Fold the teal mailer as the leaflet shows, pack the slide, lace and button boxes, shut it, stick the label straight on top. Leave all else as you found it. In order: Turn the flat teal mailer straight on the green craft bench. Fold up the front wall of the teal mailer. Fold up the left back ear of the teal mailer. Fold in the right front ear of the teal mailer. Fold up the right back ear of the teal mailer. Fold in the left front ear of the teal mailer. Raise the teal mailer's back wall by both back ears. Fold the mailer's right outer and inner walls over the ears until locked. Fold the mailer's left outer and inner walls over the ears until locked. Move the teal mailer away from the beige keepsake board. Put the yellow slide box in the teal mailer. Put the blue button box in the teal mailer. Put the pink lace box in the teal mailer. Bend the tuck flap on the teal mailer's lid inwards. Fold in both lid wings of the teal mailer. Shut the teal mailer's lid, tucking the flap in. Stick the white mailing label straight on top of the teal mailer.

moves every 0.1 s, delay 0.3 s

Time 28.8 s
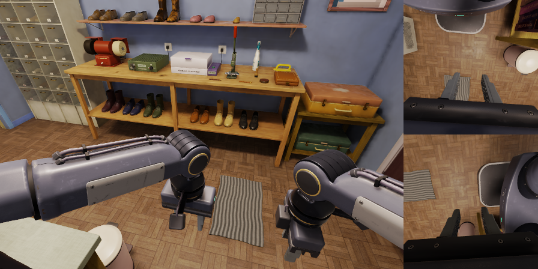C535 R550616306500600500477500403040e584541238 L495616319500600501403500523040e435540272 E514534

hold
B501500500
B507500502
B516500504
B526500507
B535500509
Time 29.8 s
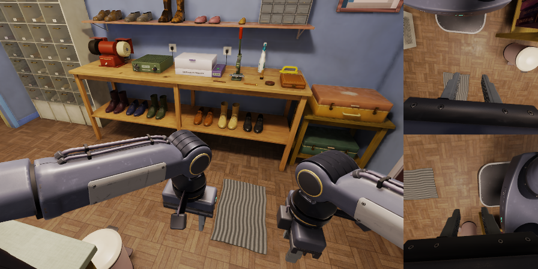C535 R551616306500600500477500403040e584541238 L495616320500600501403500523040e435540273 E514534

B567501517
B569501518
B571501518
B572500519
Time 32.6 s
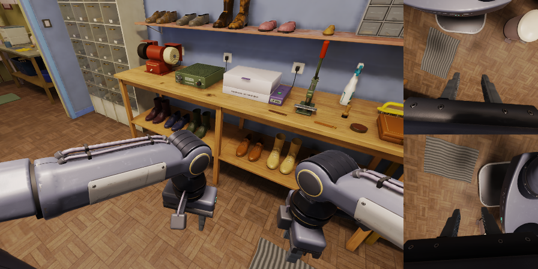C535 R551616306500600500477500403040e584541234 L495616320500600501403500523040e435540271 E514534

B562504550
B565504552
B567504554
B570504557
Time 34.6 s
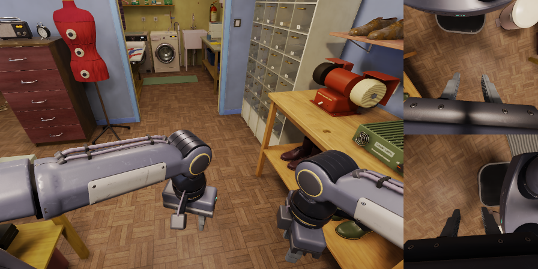C535 R551616306500600500477500403040e583541232 L495616319500600501403500523040e434540270 E514534

B561504550
B558503546
B555503544
B550503540
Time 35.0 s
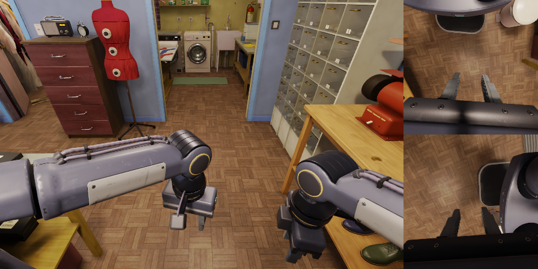C535 R551616306500600500477500403040e584541238 L495616319500600501403500523040e434540272 E514534

B546502538
B542502534
B539502531
B535501528
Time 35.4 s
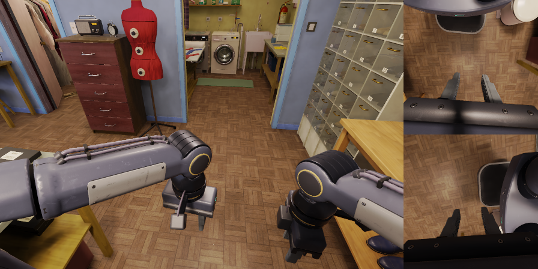C535 R551616306500600500477500403040e584541237 L495616319500600501403500523040e434540272 E514534

B529501524
B523501519
B520501516
B515500512
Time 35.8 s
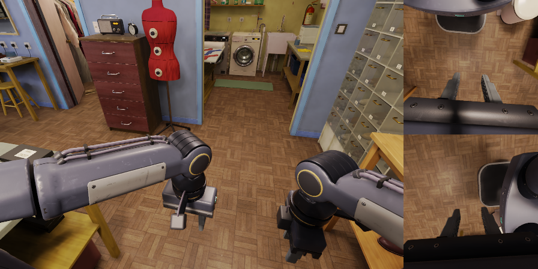C535 R551616306500600500477500403040e584541235 L495616319500600501403500523040e435540271 E514534

B509500507
B504500503
B503500502
B506500502
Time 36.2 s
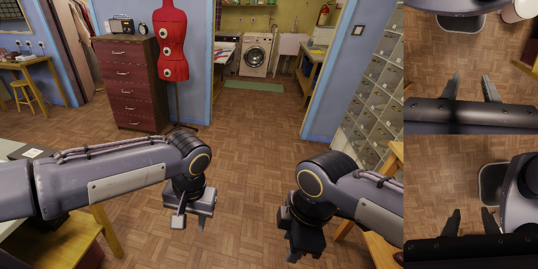C535 R551616306500600500477500403040e584541236 L495616319500600501403500523040e434540271 E514534

B512499503
B518499505
B525499508
B530499509
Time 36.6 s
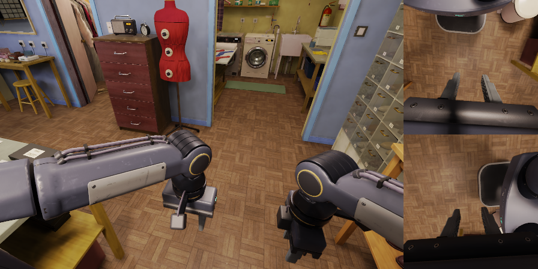C535 R551616306500600500477500403040e584541237 L495616320500600501403500523040e435540272 E514534

B535498510
B539498511
B545498513
B550498515
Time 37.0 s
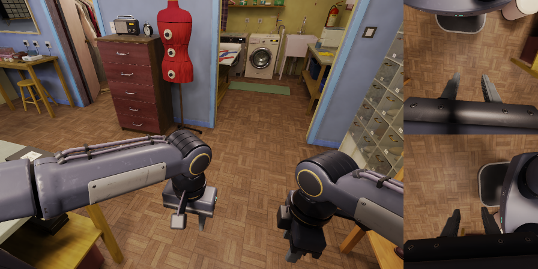C535 R551616306500600500477500403040e584541238 L495616320500600501403500523040e435540273 E514534

B554497517
B558497518
B563497519
B565498519
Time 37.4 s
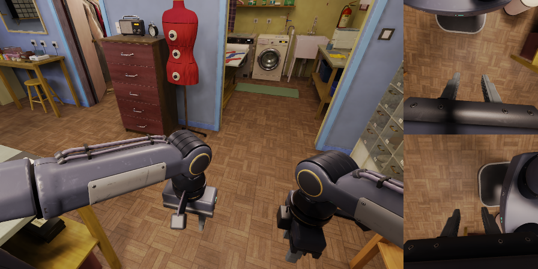C535 R551616306500600500477500403040e584541234 L495616320500600501403500523040e434540270 E514534

B569497520
B570497521
B572497522
B575498522
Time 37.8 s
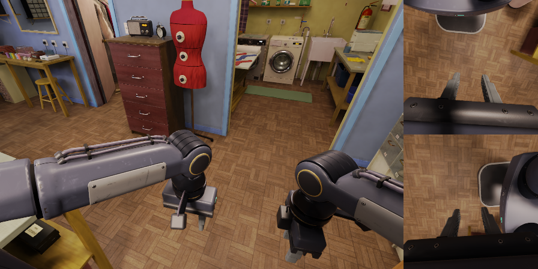C535 R551616306500600500477500403040e583541234 L495616320500600501403500523040e434540269 E514534

B577497523
B576497523
B575497523
B575498522
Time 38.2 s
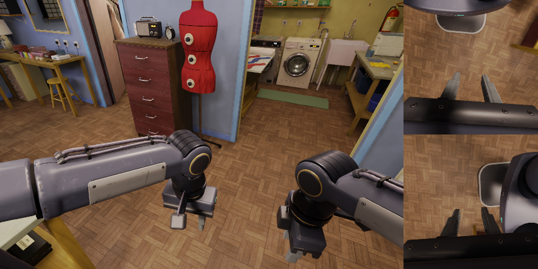C535 R551616306500600500477500403040e583541233 L495616320500600501403500523040e434540269 E514534

B575497522
B575497522
B573497522
B569498521
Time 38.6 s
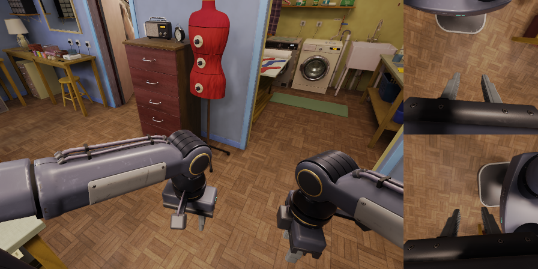C535 R551616306500600500477500403040e583541233 L495616320500600501403500523040e434540269 E514534

B567497520
B565497519
B562497518
B558498518
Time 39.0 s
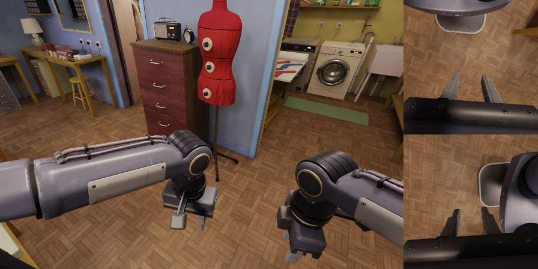C535 R551616306500600500477500403040e583541233 L495616319500600501403500523040e434540269 E514534

B553498516
B548498514
B544498513
B538498512
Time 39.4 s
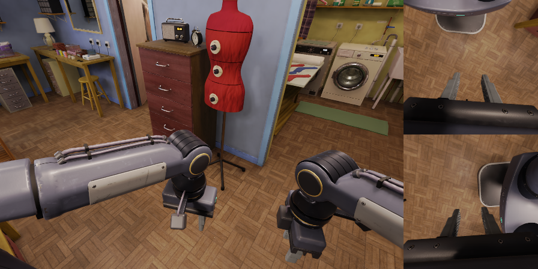C535 R551616306500600500477500403040e583541234 L495616319500600501403500523040e434540269 E514534

B534498510
B528499508
B522499507
B517499505
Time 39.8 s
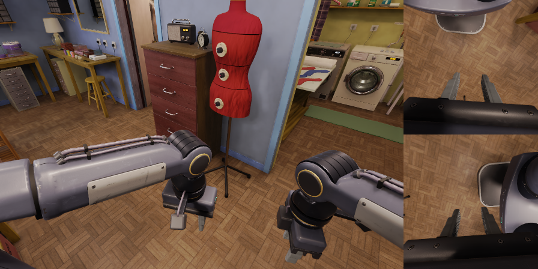C535 R551616306500600500477500403040e584541235 L495616319500600501403500523040e434540270 E514534

B511499503
hold
hold
hold
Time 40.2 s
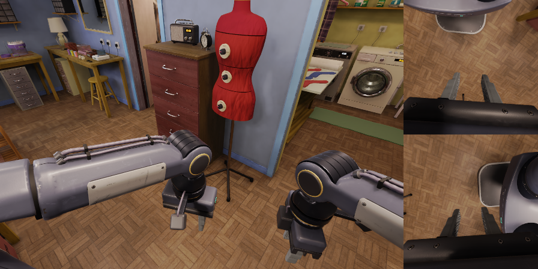C535 R551616306500600500477500403040e584541237 L495616319500600501403500523040e435540272 E514534

hold
hold
hold
B504500503
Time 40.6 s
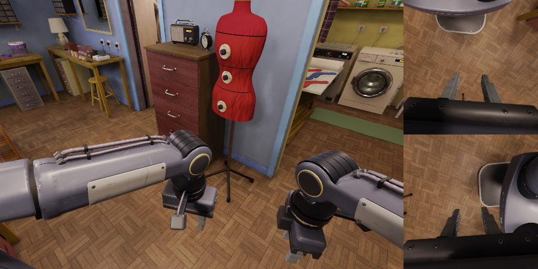C535 R551616306500600500477500403040e584541238 L495616319500600501403500523040e435540272 E514534

B510500507
B516499511
B521499515
B527499519
